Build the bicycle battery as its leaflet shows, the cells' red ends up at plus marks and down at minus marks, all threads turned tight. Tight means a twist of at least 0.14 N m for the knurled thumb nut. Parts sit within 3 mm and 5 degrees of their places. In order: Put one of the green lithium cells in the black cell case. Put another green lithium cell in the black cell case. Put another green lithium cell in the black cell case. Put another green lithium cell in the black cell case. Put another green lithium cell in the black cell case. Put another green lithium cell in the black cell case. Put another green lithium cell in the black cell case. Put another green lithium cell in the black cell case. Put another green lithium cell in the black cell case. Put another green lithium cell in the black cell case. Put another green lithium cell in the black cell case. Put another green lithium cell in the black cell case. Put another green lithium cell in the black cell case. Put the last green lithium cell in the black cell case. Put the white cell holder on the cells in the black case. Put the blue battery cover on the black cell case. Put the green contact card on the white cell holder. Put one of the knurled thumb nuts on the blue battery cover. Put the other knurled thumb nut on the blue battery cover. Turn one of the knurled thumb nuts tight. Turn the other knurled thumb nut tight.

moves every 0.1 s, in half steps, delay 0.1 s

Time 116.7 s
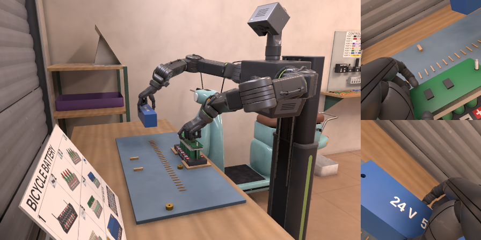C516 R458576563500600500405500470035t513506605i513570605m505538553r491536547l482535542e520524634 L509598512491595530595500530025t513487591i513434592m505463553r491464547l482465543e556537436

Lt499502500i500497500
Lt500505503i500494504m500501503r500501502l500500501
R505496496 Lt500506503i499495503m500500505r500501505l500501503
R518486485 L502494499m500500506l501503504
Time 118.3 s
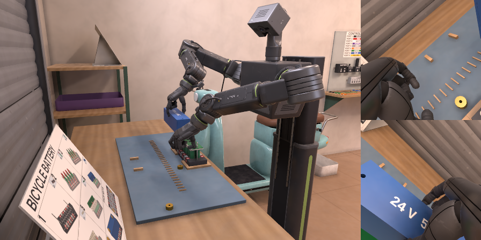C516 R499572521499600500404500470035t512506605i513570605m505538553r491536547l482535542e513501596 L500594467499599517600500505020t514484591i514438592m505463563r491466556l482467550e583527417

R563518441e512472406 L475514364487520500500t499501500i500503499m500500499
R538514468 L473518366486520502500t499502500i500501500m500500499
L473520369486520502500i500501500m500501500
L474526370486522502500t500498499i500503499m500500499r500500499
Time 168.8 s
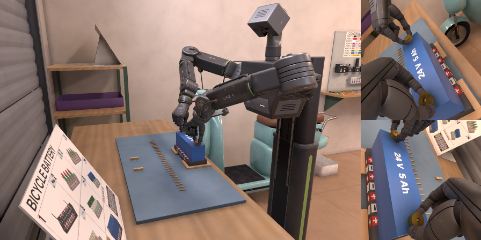C516 R502592533501600501442501418007t511526604i513554605m506538553r492535548l482535543e514516620 L515592490500600498529498404007t514474604i513446605m506462553r492465548l482465543e574524422

R502498499500638503500t503510497r499501499e463504406 L503498500503638497500
R502498499500630503500t502507498i500492498e472462377 L501498502504630499500t499494499i501509498
R502496499500586503500t500502500i500498500r501500500e487450398 L501498502503586497500t500499500i500502500
Rt499500500i500501500r501499501 L503498500502540499500t500501500i500499500
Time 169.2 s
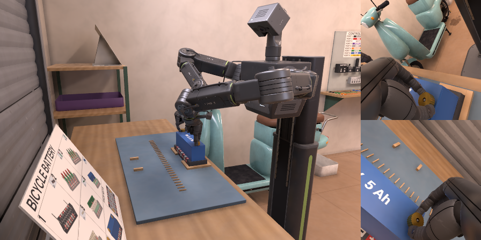C516 R502592533501600500402501478009t511525604i513554605m506538553r492536547l482535543e509513604 L515592490500600500457500410008t514475604i512445606m506462553r492465548l482465543e562531430

R501496502501510502500t501500500i501502500 L504498502t500501500i500499500
R501500504501486502500t501499500i500503500e505490503 L503498503498486501500t500502500i500499500
R501500502503442500500t501498500i500503500 L503500503498442501500t500503500i500498500
R503500500502398499500t501494500i500505500m500499502r500500501l500500501e519526597 L503500500498396501500t499506500i500495500m500500502r500500502l500500501e561482454
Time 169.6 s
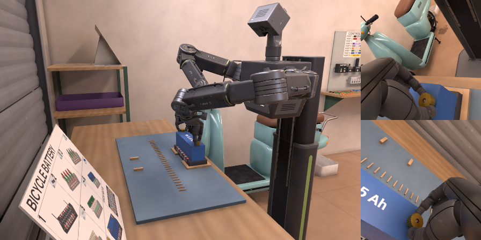C516 R502592533500600500404500472012t511523605i513557605m506538553r492535548l482535543e510510604 L515592490500600500463499407011t514477604i512443606m506462553r492465548l482465543e563530429

R504498502502370499500t502494500i500504500m500500505r499499503l500499503e524552621 L504498499500368500500m500501505r500501503l500500503
R502498506499364498500t501496500m500500505l500499502 L503498500500366500500i500496499m500500505l501502503
R500498506497380500500m500500505l500499504 L503498503503382500500m500500505r500501505l501503503e545434485
R498498501494400500500m500500504r500501503 L501498502504400502500m500500504l500501504
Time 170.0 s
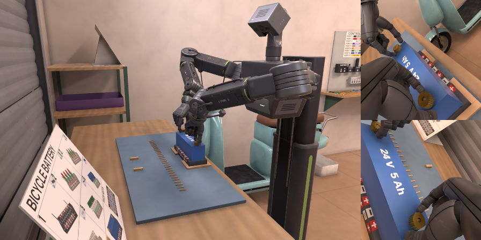C516 R503592533501600503451503413019t512517605i513561605m506537558r492534551l482534546e514515620 L515592490501600498538498407018t513482604i513439605m506463558r492466552l482467546e574522422

R497498500496416501500i499500500m500500504r500501503l501499503e507482499 L503498500501414502500m500501504r500499503l500500503e510432512
R496496498497416500500r500500504l501499502e495534512 L507498502500416500500r500500501l500500502e508482501
R499496498497412500500r500500502l500500501 L505498503500412500500r500500501l500500501e508538485
R503498500499402498500l500500501 L500496503500404503500
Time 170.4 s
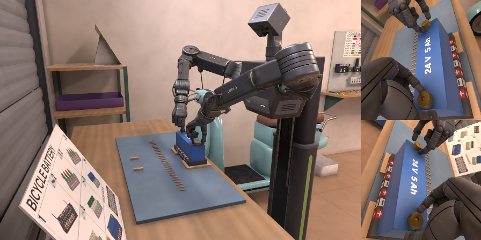C516 R502592533500600502500502400020t512517605i512561605m506537562r492534555l482533549e514517622 L516592490502600499579498438019t513482604i513438605m506464562r492466555l482467549e577517422

R503498500499390498500 L497498500500388503500
R503498500499374498500e466566447 L497498500501372504500e441526532
R503498500499362498500 L500498503500362503500e411484565
R504500499499360498500e463526400 L500496503498362504500e395434602
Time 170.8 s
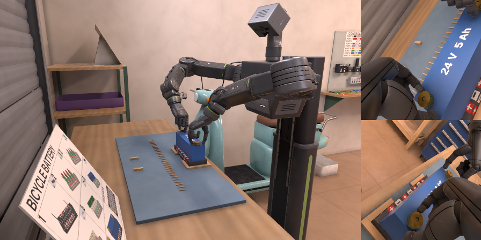C516 R502592533499600501566501425020t512517605i512561605m506537562r492534555l482533550e509529615 L516592490501600501600498506019t513482604i513438605m506464562r492466555l482467550e569522426

R504498499499396498500 L501496502497396503500e417426597
R503498500500442497500 L502496499
L503498497496478501500
L504498499
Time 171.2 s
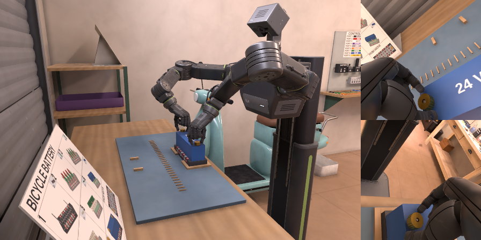C516 R502591533501600500593499463020t512517605i512561605m506537562r492534555l482533550e506531605 L515592490500600500587500550019t513482604i513438605m506464562r492466555l482467550e559513438

R503500500501500502500
R503500500
hold
Rt500502500i500498500 Lt499499500
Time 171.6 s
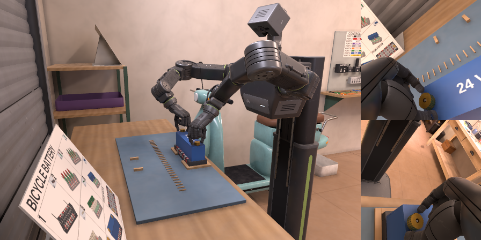C516 R502592533500600500593500463020t512517605i512561605m506537562r492534555l482533550e506531605 L516591490500600500586500550019t513482604i513438605m506464562r492466555l482467550e558513438

Rt500506500i500494500 L503500500500502500500t499496500i500503500e500492503
R501498502500502500500 Le500488506
Rt500505500i500494500 Lt500496500i500503500e499482508
Rt500505500i501494500 L501498502t500496500i500503500e499482511
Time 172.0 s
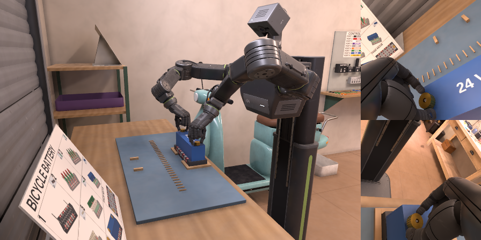C516 R502591533500600500593500462011t512523605i512556606m506537562r492534555l482533550e506531605 L516592490500600500587500550013t512478604i513441605m506464562r492466555l482467550e558511439

Rt500504500i501494500 Lt500496500i500503500e499480511
Rt500501499i500497499 Lt500497500i500503500e499482508
Rt501505498i501492497m500500499l500500499 Lt500501500i500503500
R500500500501502502500t501510497i502488496m500500497r500500498l500500498 L500500500500502500500i500503500
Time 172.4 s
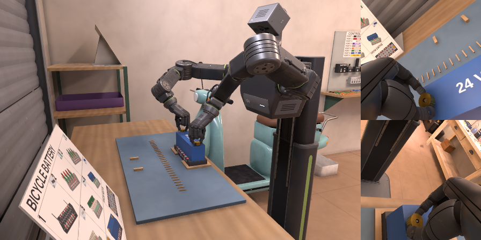C516 R502591533500600500593500462009t513524604i513554606m506537562r492534555l482533550e506531605 L516591490500600500587500550009t512476605i513444605m506464562r492466555l482467550e558508441

R500500500500538503500t501512497i502487496l501500498e506490526 L500500500502538499500i500503500e525496477
R501500502500584503500m500500497r500500498l501500498 L501500502502586499500i500504500e558526430
R501500502498624501500m500500497r500500498l501500498 L504500502502624499500e587556398
R501498502498638501500r500500498 L504500499500638500500t500498500i500501500e595566396
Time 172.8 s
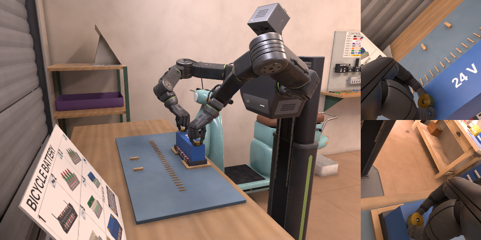C516 R502592533499600501571502429007t512526604i513554605m506537558r492534552l483533547e509528613 L515592490502600500599498512010t512478604i512445606m506464562r492466555l482467550e566511432

R500498500497626500500m500500497r500500498l500500498 L505500496501626502500t501493499i501506498m500500499r500500499
R501498502497606500500 L503500497503608503500t501489497i502511496m500500497r500500498l500500498
R501498502497592500500m500500498r500500498l500500498e521418498 L503500500504592502500t501489497i502513496r500500497l501500498
R501498502497584500500m500500498r500500498e519402473 L500498500503582500500t500491497m500500497e502476506
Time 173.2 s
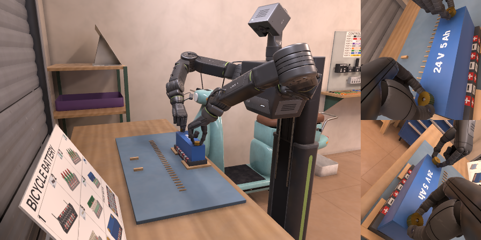C516 R502592533499600502509502400008t513525604i513553605m506537555r492534550l482533545e514517621 L516592490501600499584499445006t513474604i513445605m506464560r492466553l482467548e575513424

R504498502497578500500e513432478 L500498500501576502500i502512497m500500497r500500498l501500498e500518494
R504500502499574498500m500500498r500501498l500501499 L500498500501574502500r500500498
R503500500500574500500 L501498502503574500500m500500497r499500498l500500498
R501500502498584501500 L503498503502586499500
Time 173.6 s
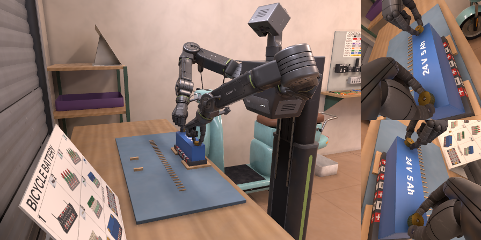C516 R502592533501600501464501407007t511526604i513554605m506537553r492535548l482534544e516511619 L516592489500600499551499414006t514474604i513445605m506463557r492467551l483467546e575519423

R501500502500608503500 L501498502502608499500t499492498m500500497r500500498l500500498
R501498502500628503500e466540447 L503498503502628499500e438560529
R500498500500642503500t503510497r499501499l500501499e461506402 L503498503503640500500
R501498502500622503500t501506498i501493498r500501499l500501500e474468383 L503498503503620500500t499496499i501507498
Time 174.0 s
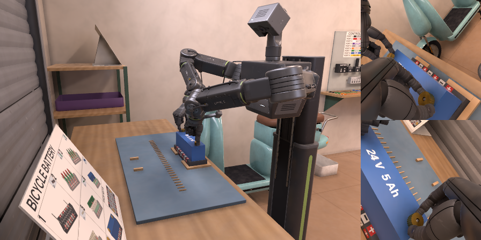C516 R502592533501600500412501452008t512525604i513553605m506537553r492535548l482534543e511517613 L515592490500600499483499401007t514474604i513446605m506463554r492467549l482467544e567529426

R501498502500576503500t499501500i500499500r500499500l500500501e491456408 L503498500503576500500t500499500i500501500m500500501r500500501l500500501
Rt499500500i500502500r500499501l500499501 Lt500501500i500499500
R504498502501506502500t500499500i500503500 L503498500500506500500t500501500i500498500
R503498503501478502500t501499500i500503500 L503498503497476500500t500502500i500498500
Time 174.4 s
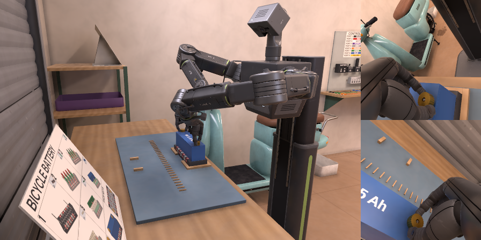C516 R502591533500600500401500483010t511524604i513555605m506537553r492535548l482534544e510511602 L516592490500600501452501412009t514476604i512444606m506463555r492467550l482467545e561531430

R501500502502430499500t501498500i500503500 L501500502497430500500t500502500i500497500e541486468
R501500502502388499500t501495500i500505500m500499503r500500502l501500501e521532605 L503500500497386500500t500505500i500496500m500500503r500500501l500500501
R504500502502364499500t501495500m500499506r500498503l500500503e527542619 L503498500498362501500i500496500m500500505r500500502
R504498505498366501500m499500507r500499505 L503498500501366502500t499504500m500500505l500500501
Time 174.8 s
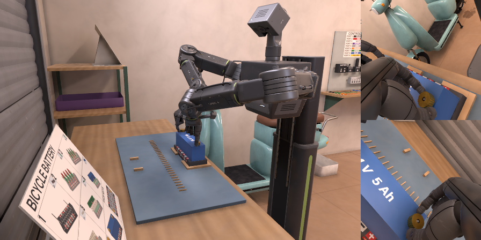C516 R503592533501600502424502435017t512519604i513560605m506536556r492534550l482534545e512515615 L516592489501600498505498400015t513480604i513441605m506464557r492467551l482467546e570527424

R500498503497386500500m499500505 L501498502503386503500i500497500m499500504r500500502l500500501
R498498501496406498500m500500504r500501503l500500501 L501498502503406503500l500500501
R496498498497418500500m500500502r500500502l500500501e503484497 L503498500501420502500t500501500m500500502r500500502l500500501e507436515
R496498498497418500500l500500501e493550516 L505500503502418499500r499499503l500500503e504488499
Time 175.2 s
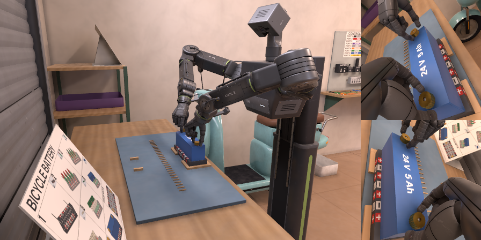C516 R502592533500600502478502403019t512518604i513561605m505536562r492534554l481534547e516511620 L515592489500600499563499422018t513482604i513438605m505464562r492467553l482467547e576515424

R499496498497408500500r500500501l500500501e482604525 L504500505502410499500e506544485
R501498502499398498500l501499502 L500498503501398502500i500501500
R503498503499384498500l501499502 L496498498498382504500
R503498500499370498500m500500501 L497498497498368504500e434520537
